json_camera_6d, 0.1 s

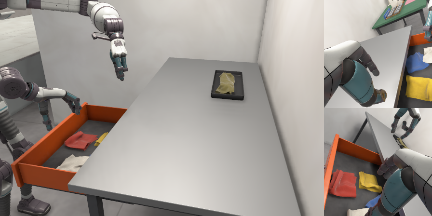R -397 38 1058, 18 83 53, 62 -51 59, 101, tips 21 -4 154, 29 118 155, 5 118 154. L -194 -150 1232, 7 96 28, -38 -24 89, 23, tips 21 -28 153, 23 -88 155, 9 -54 93. Base. Camera 1435, 0 -90 -44
{"right": {"position": [-0.397, 0.038, 1.058], "rotation": [-0.762, -0.227, 0.606, 0.623, -0.513, 0.591], "gripper": 0.101, "thumb": [0.021, -0.004, 0.154], "index": [0.029, 0.118, 0.155], "middle": [0.005, 0.118, 0.154]}, "left": {"position": [-0.194, -0.150, 1.232], "rotation": [-0.923, 0.172, -0.344, -0.378, -0.237, 0.895], "gripper": 0.023, "thumb": [0.021, -0.028, 0.153], "index": [0.023, -0.088, 0.155], "middle": [0.009, -0.054, 0.093]}, "base": [0.000, 0.000, 0.000]}

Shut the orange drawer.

{"right": {"position": [-0.410, 0.033, 1.069], "rotation": [-0.688, -0.268, 0.674, 0.690, -0.529, 0.494], "gripper": 0.093, "thumb": [0.021, 0.002, 0.154], "index": [0.030, 0.114, 0.155], "middle": [0.005, 0.112, 0.154]}, "left": {"position": [-0.194, -0.150, 1.232], "rotation": [-0.923, 0.172, -0.344, -0.378, -0.238, 0.895], "gripper": 0.023, "thumb": [0.021, -0.028, 0.153], "index": [0.022, -0.088, 0.154], "middle": [0.009, -0.054, 0.093]}, "base": [0.000, 0.000, 0.000]}
